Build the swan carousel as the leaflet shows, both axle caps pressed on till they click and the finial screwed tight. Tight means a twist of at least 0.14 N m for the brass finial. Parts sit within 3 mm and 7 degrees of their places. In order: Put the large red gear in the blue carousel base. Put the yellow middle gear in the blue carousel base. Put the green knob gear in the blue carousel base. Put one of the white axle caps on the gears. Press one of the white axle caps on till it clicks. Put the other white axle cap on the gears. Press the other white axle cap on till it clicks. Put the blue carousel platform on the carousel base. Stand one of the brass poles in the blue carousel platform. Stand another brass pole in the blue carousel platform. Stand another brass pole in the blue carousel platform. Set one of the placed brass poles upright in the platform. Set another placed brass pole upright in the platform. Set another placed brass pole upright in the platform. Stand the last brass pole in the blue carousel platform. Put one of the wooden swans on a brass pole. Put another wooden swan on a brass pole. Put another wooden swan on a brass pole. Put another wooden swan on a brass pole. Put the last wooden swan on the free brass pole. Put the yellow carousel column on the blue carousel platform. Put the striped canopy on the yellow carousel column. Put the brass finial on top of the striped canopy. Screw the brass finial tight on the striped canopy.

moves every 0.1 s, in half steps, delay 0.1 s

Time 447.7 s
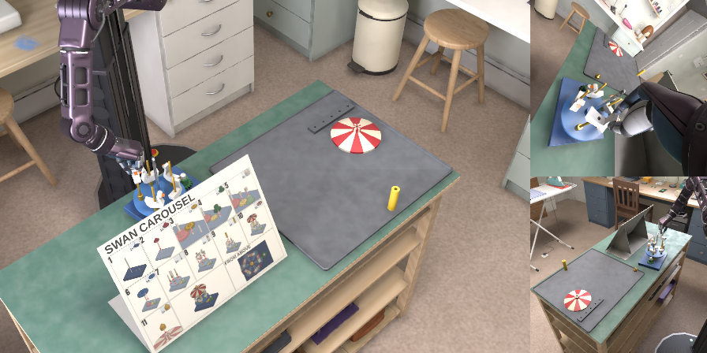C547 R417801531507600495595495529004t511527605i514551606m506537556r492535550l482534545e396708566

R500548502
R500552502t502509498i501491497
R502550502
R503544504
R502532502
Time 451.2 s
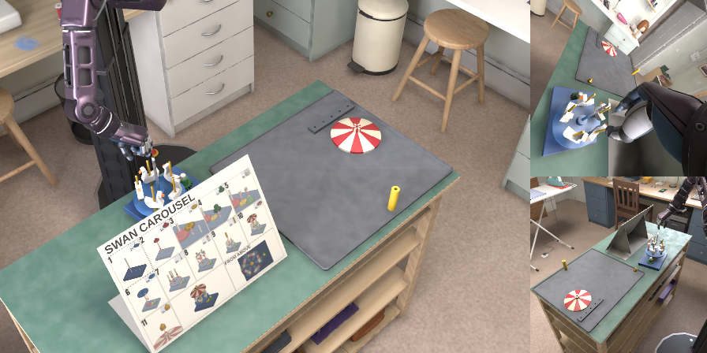C547 R423790534505600494597497523017t512519604i512561605m506536562r492534555l482533550e398698570

R598486546502530502500
R594490543502536500500
R587490538504538499500
R582490533504540499500
R579490528502540500500
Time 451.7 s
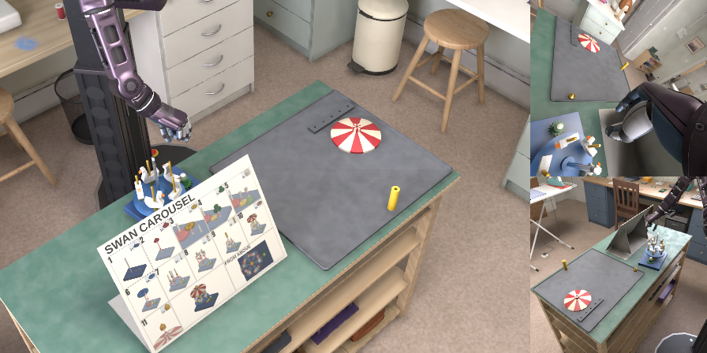C547 R446787544502600495600498496017t512519604i512561605m506536562r492534555l482533550e402689576

R578488524502538500500
R575484520502538502500
R576478512504538501500
R571466497504538499500e477548474
R560452474502538500500
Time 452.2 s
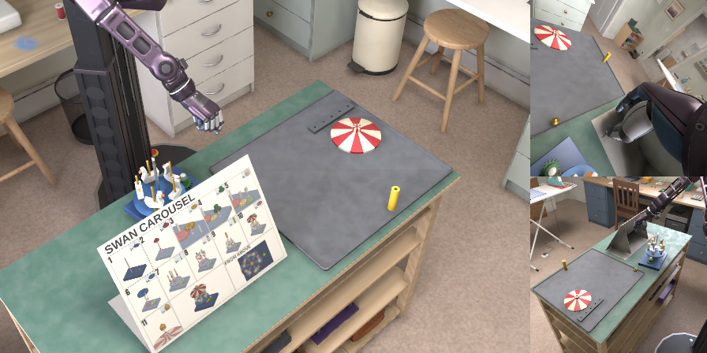C547 R465783549500600498593499463017t512519604i512561605m506536562r492534555l482533550e396694573

R544440455502538500500
R527430438502536500500e517486505
R520426435500528498500e508496500
R523430441500516500500
R523448461
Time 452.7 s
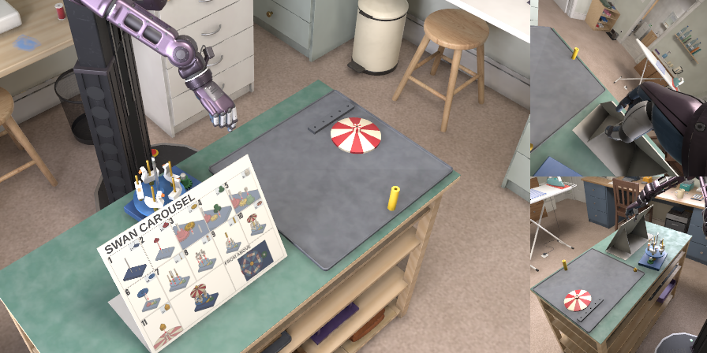C547 R474767536500600500579500438017t512519604i512561605m506536562r492534555l482533550e398695572

R515474483500500500500
hold
hold
hold
hold
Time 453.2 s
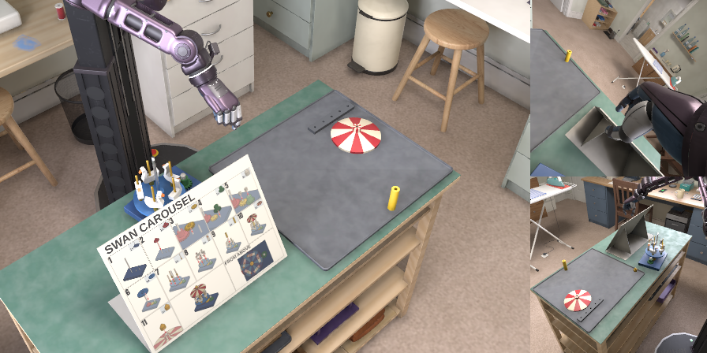C547 R476762532500600500578500438017t512519604i512561605m506536562r492534555l482533550e399697571

hold
B501502499
B505507496
B510515492
B515522488
B521530485
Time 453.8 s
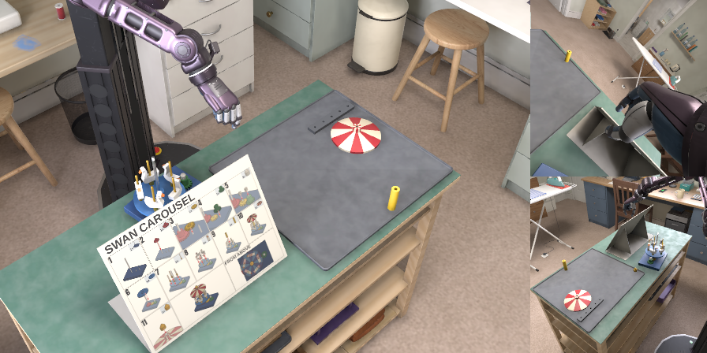C547 R477762534500600500577500436017t512519604i512561605m506536562r492534555l482533550e400696574

B526536482
B529542478
B532547475
B536551473
B539554471
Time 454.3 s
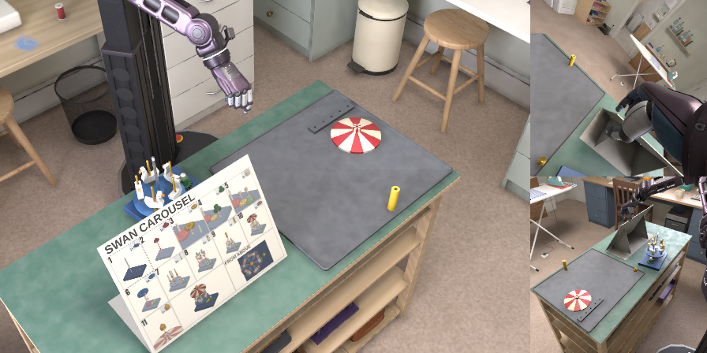C547 R483762548500600500572500431017t512519604i512561605m506536562r492534555l482533550e409696592

B540556470
B540556470
B540556471
R500500500 B539555472
B537552472
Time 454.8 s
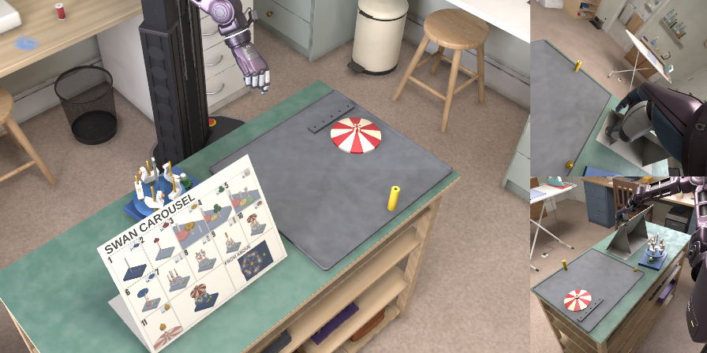C547 R495762566500600500564500423017t512519604i512561605m506536562r492534555l482533550e425697617

B535549473
B531544477
B528540480
B523533483
B518526486
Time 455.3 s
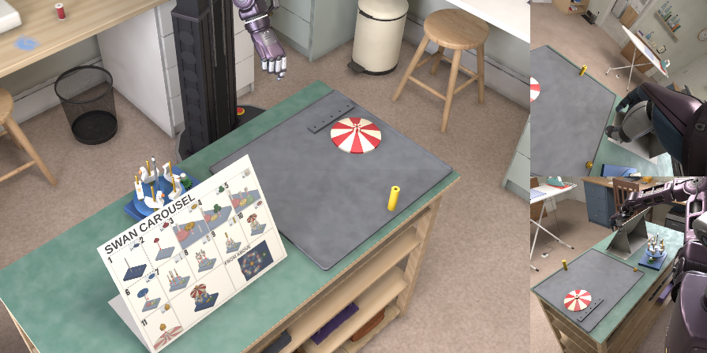C547 R505762579500600500557500418017t512519604i512561605m506536562r492534555l482533550e441697637

B513519490
B508511494
hold
B504503497
B510507492
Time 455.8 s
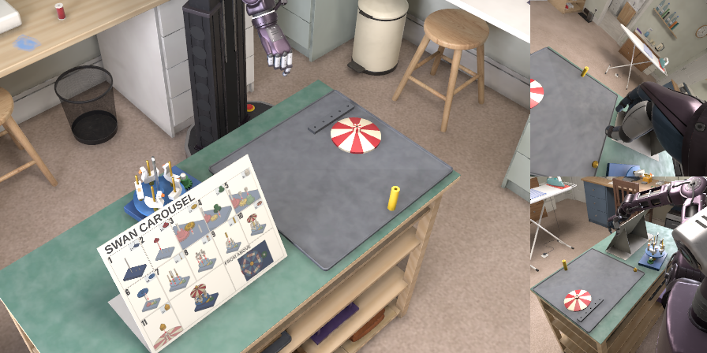C547 R508762583500600500554500416017t512519604i512561605m506536562r492534555l482533550e446697644

B517513487
B524518482
B530523478
B535526474
B541530469
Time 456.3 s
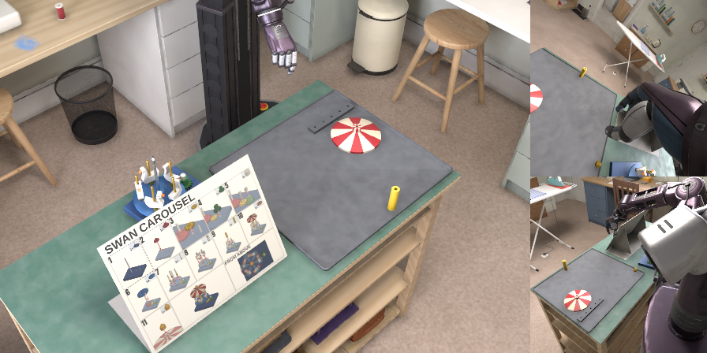C547 R512762584500600500549500413017t512519604i512561605m506536562r492534555l482533550e454696648

B546533465
B550536463
B552538461
B554539460
B556540458
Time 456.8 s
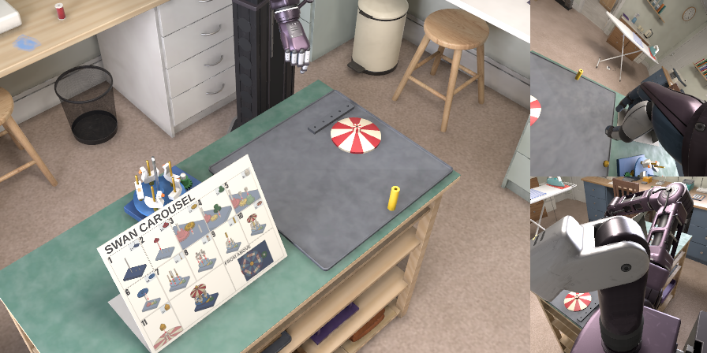C547 R521762586500600500536500407017t512519604i512561605m506536562r492534555l482533550e471696657

B558542457
B559542456
B557541458
B556540459
B554538460
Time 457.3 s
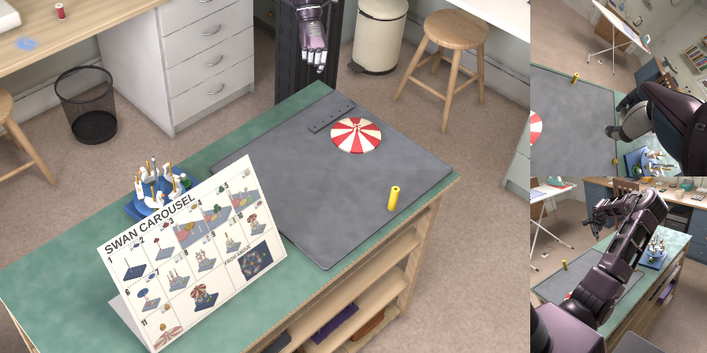C547 R532762586500600500521500402017t512519604i512561605m506536562r492534555l482533550e494697664

B550536462
B546534465
B542530469
B537527472
B531523476
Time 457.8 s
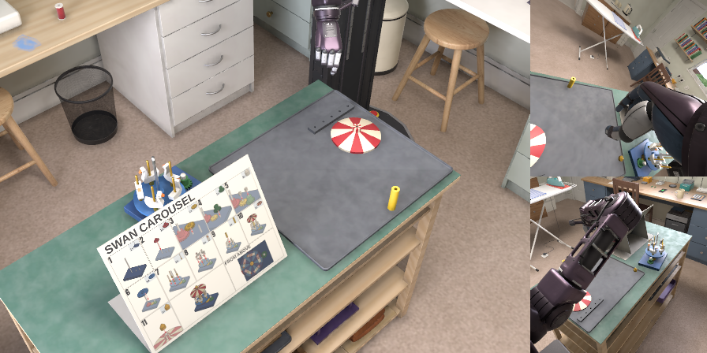C547 R541762585500600500508500400017t512519604i512561605m506536562r492534555l482533550e515697667

B525519481
B518514486
B512509491
B506504496
B507502499
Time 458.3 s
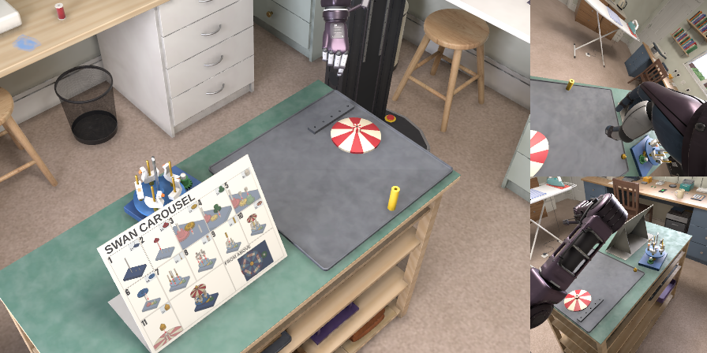C547 R545762584500600500502500400017t512519604i512561605m506536562r492534555l482533550e525697668

B516502500
B529503501
B542505501
B551507501
B558507501
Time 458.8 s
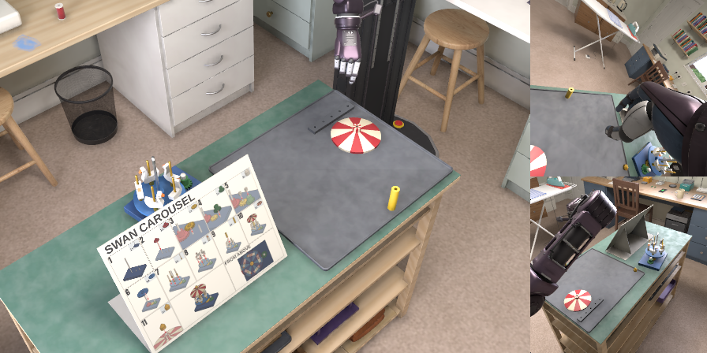C547 R554762573500600500502500400017t512519604i512561605m506536562r492534555l482533550e533697659

B561507501
B561507501
B556507501
B550506501
B540505500
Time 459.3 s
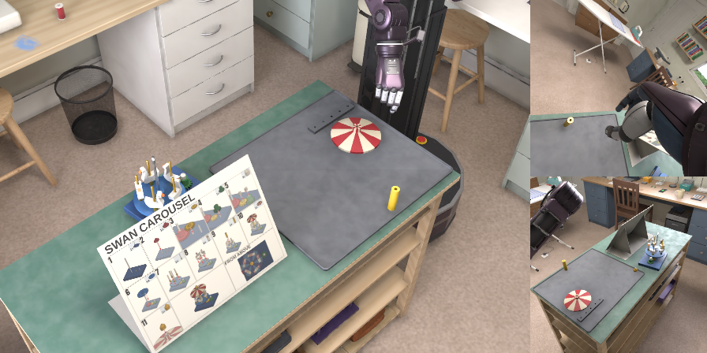C547 R576763547500600500503500400017t512519604i512561605m506536562r492534555l482533550e554697634

B529504500
B516502500
hold
hold
hold
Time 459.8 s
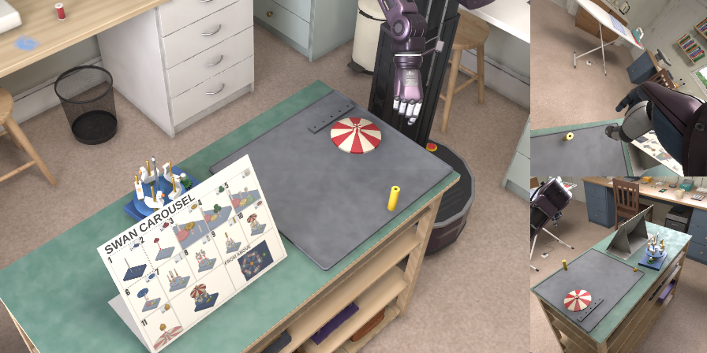C547 R583762539500600500503500400017t512519604i512561605m506536562r492534555l482533550e562696624

hold
hold
hold
hold
hold
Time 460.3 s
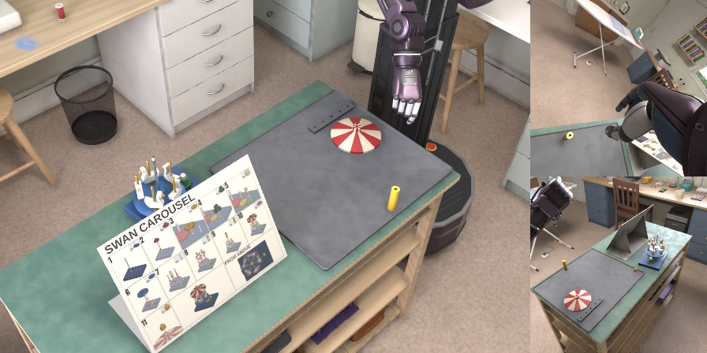C547 R583762540500600500503500400017t512519604i512561605m506536562r492534555l482533550e562697624

hold
Rt500497501i501504501m499500504
Rt500488502i502512502m499504519
Rt500478501i504521501m498523537
Rt500476498i505523498m499544538
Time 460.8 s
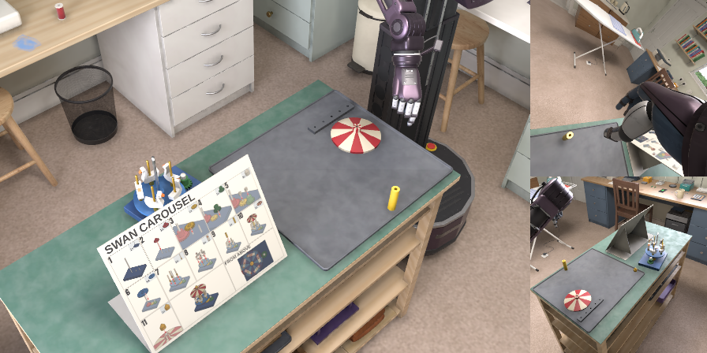C547 R583762540500600500503500400029t512511606i514569607m505537574r492534555l482533550e562697624

Rt501482497i505516497m500547523
Ri504508498m502531506
Rt500496499m502516500
hold
R502504502t500504501i500493501m500493500
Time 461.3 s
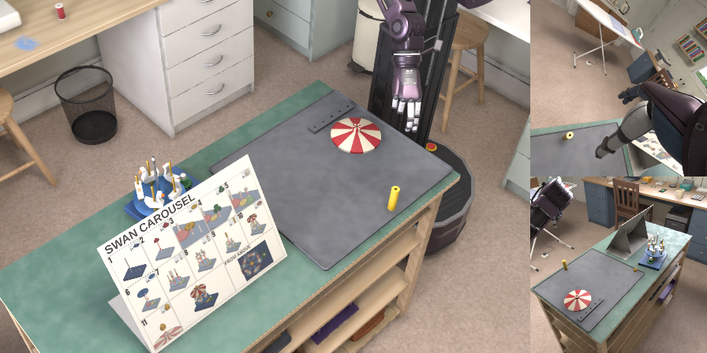C547 R582762540500600500503500400081t513490603i520589604m505588605r492534555l482533550e562697624

R504522501t500511501i500486501m500488500
R506546501t500512501i500486501m500489500
R506578501t500512500i500489500m500488500
R506602501t500511500i500489500m500488500
R508614500t500512500i500489500m500488500
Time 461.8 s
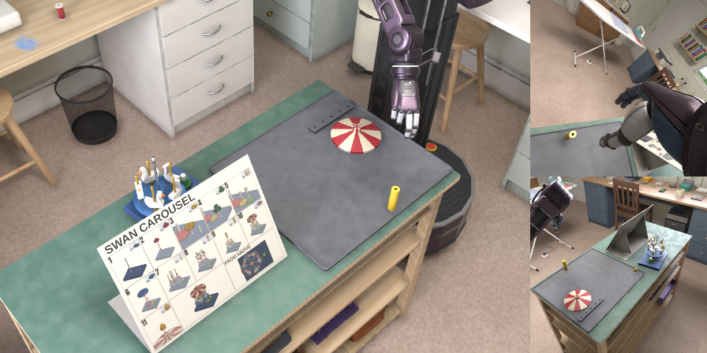C547 R583774540500600500503500400056t513504605i520572606m505573605r492534555l482533550e563699621

R508616500t500504500i500499500m500499500
R509616502t500507499i500498499m500498499r500500498l500500499
R507616503t500503500i500498500m500497500r500500501l500500501
R506614501t500504500r500500501l500500501
R506608501t500503500i500498500m500498500r500500501l500500501
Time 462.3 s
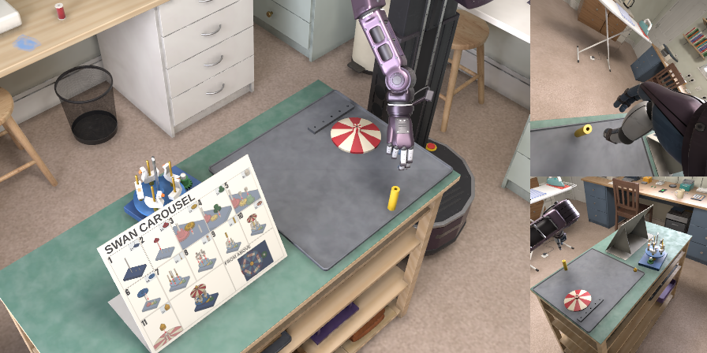C547 R585803540500600501503501400038t513514604i520565605m505565605r492534555l482533550e560718613

R504588501t500499500
R505564503t499500500
R502534502
R502512502t500501500m500499500
hold
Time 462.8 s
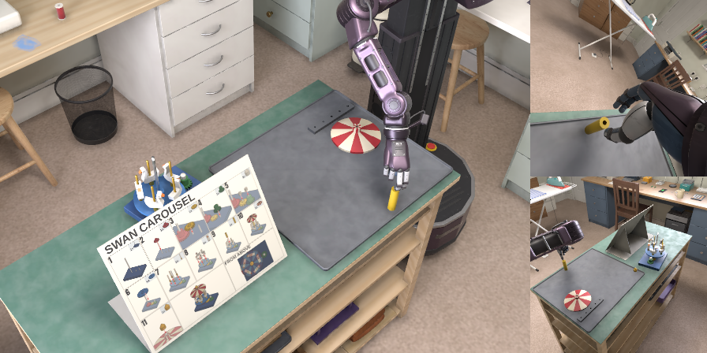C547 R585820539500600500503500400036t512515604i520563605m505564605r492534556l482533550e558739613

hold
R502520502
R502540502t500505500i500498500m500498500r500500499l500500499
R502544502t500502500i500497500r499500500l501500500
R502534502t500504500i500498500r500500499l500500499
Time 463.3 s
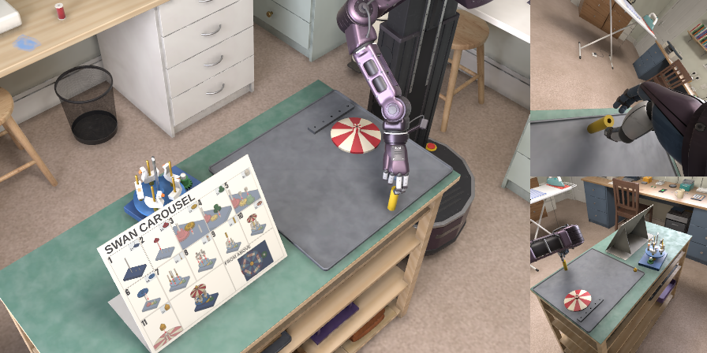C547 R585825540500600500503500400032t513518605i520562605m505562605r492534555l482533550e558743613

R502524502t500499500i500501500m500501500r500500501l500500501
R502516502t500499500i500499500m500499500
Rt500499500i500499500
R500502502i500499500m500499500
hold
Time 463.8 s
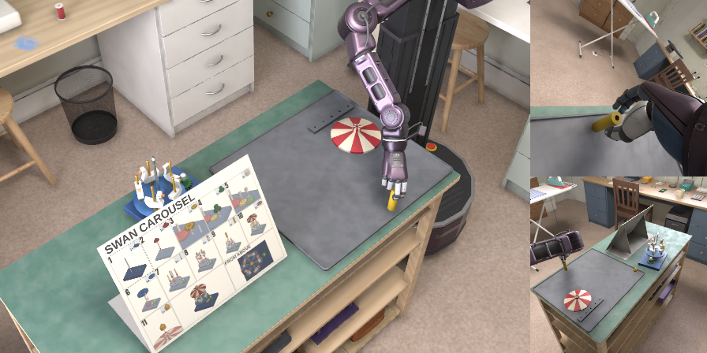C547 R585830539500600500503500400030t513518605i520560605m505560605r492534556l482533551e559750614

hold
Rl500500499
R502498502t500505500i500496500m500496500
hold
Rt500505500i500496500m500496500
Rt500505500i500496500m500496500
Rt500504500i500496500m500496500
Rt500504500i500496500m500496500
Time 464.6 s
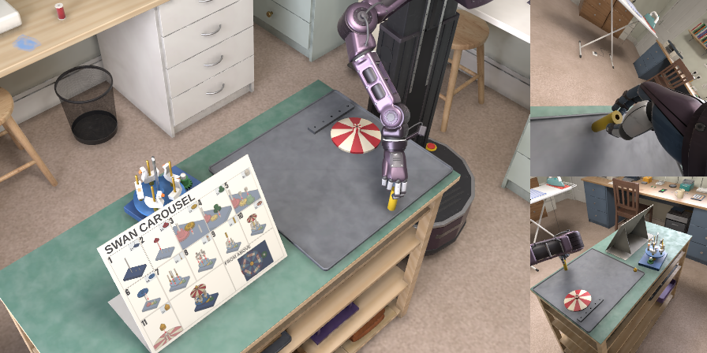C547 R585830539500600500503500400020t513523605i520556605m505556605r492534556l482533550e559750614

Rt500499500i500495500m501500500
Rt500504499i500499500m500499500r500500499
Rt501509497i499498499m500497499r500500497l501501498
Ri499500499
R502496502t501507499i499498499
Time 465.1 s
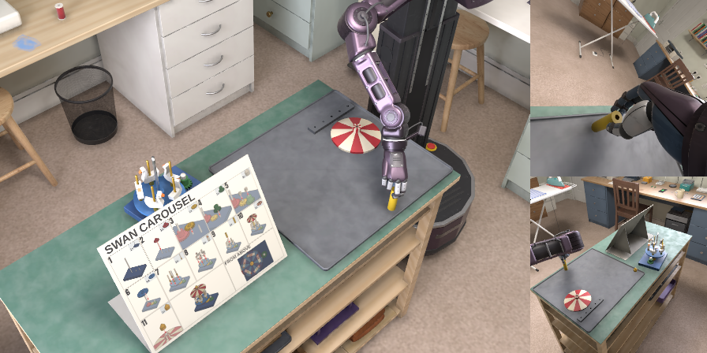C547 R585830539500600500503500400016t513525605i520553606m505554605r492534555l482533549e559750614

R502490502t500505499i500496499r500500498l500500498
R502480502r500500498
R500466502r500500498l500500498
R500466502t500506498r500501498
R502480502l500501499
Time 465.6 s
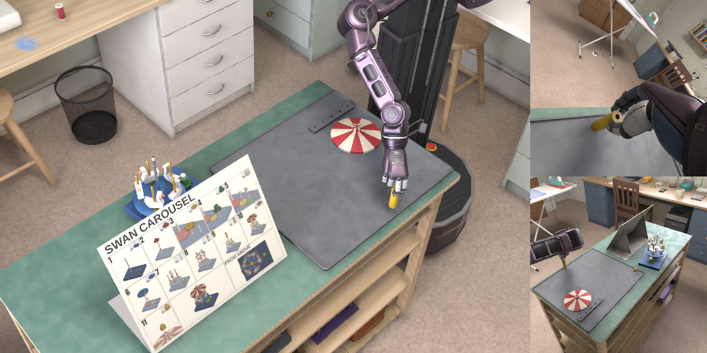C547 R585826539500600500503500400016t513525605i520553605m505554605r492534552l482533546e558746613

Rm500496499
R502498502r500501499
hold
R499496504
R485480507
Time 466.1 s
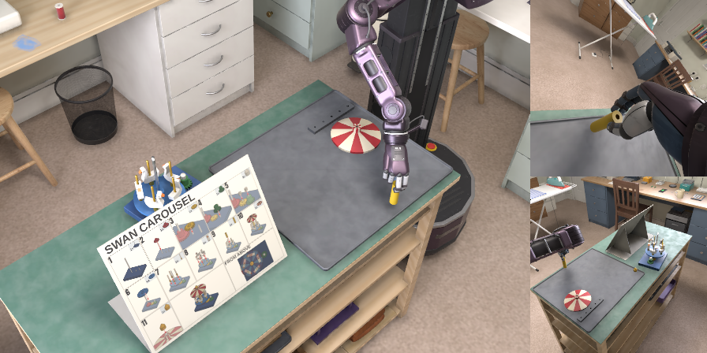C547 R585824539500600500503500400016t512525604i520553605m506554606r492535550l482534545e558743613

R468462512498504500500
R445446519498512500500t501507498
R425438524498518500500m500496498
R413434527500524500500t501508498r500500499l500500499
R410436529500528500500
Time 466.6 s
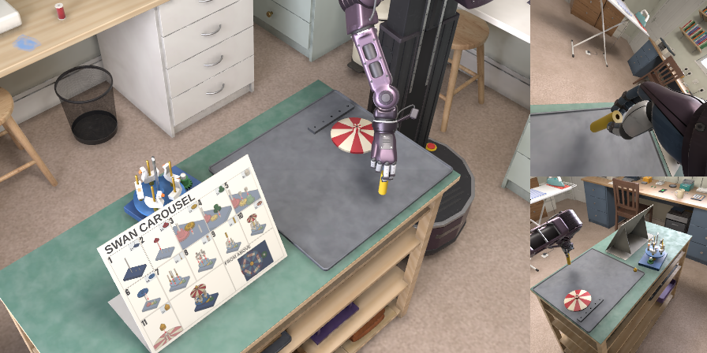C547 R575814542500600499496499400016t513525604i520553605m506554606r492535550l482534545e558725613

R410438529500530502500
R408440530500532502500
R408440530500532502500
R408440530500534502500
R410442529500534502500
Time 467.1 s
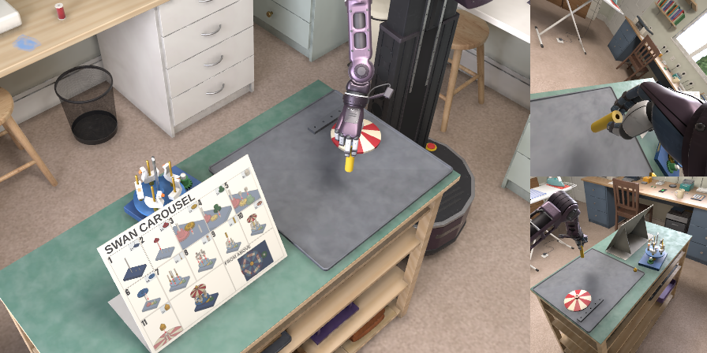C547 R551799549499600499470498404016t513525604i520553605m506554605r492535549l482534544e560707618

R408442530500536502500
R408444530500534502500
R406442528501532504500
R406442528499530504500
R409444525498528502500
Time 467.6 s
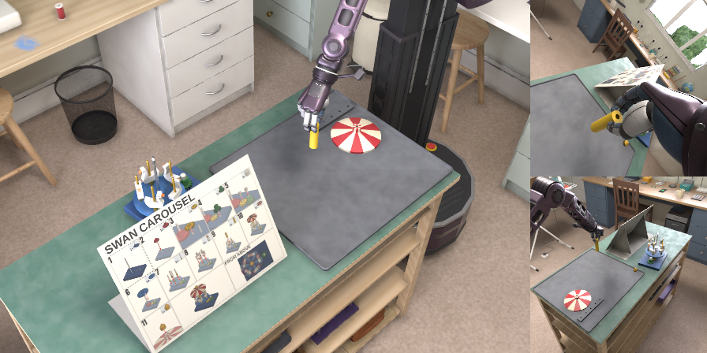C547 R527785556498600499444498417016t513525604i520553605m506554605r492535549l482534544e571695614

R408446528500528502500
R406450530500524502500
R412460529500516502500
R422472527500508502500
R452486517500504502500
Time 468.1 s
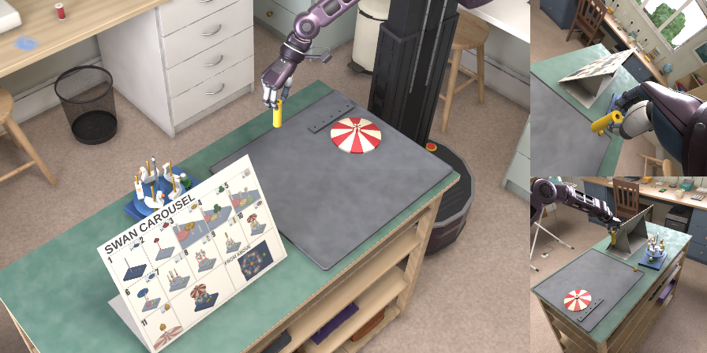C547 R504772563497600499428497430016t513525604i520553605m506554605r492535549l482534544e576700605

hold
hold
hold
hold
B497500500
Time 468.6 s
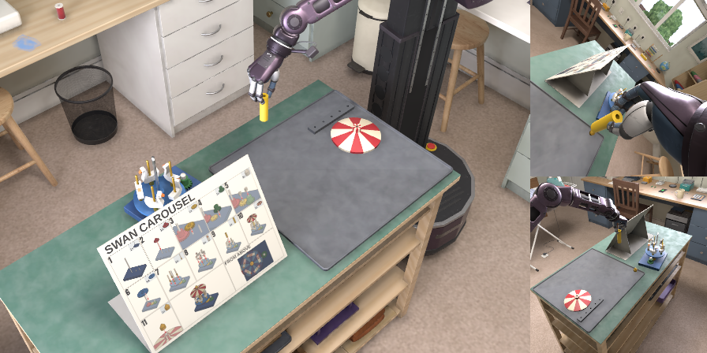C547 R498771564496600499427497432016t513525604i520553605m506554605r492535549l482534544e573703606

B488499500
B475497500
B463495500
B453494501
B446494501
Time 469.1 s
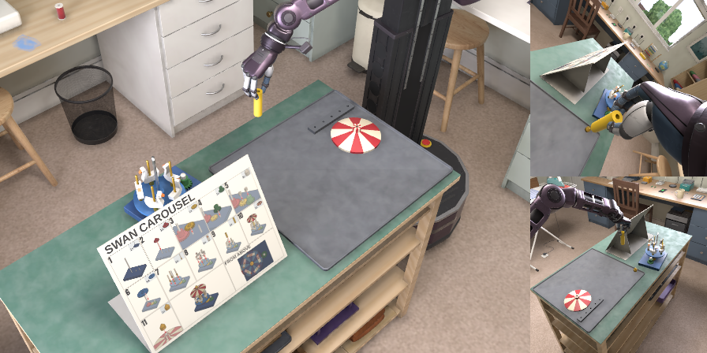C547 R492771571496600500427497432016t513525604i520553605m506554605r492535549l482534544e567704613

B442494501
B441493500
R504498501 B442493500
B448494500
B456495500
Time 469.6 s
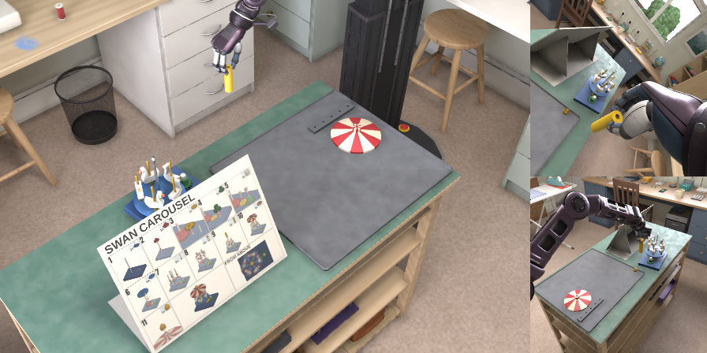C547 R472771595496600499427497431016t513525604i520553605m506554605r492535549l482534544e547704637

B467496500
B478498501
Rt502508499i499496499m499495498 B491499501
B495497503
B492493507
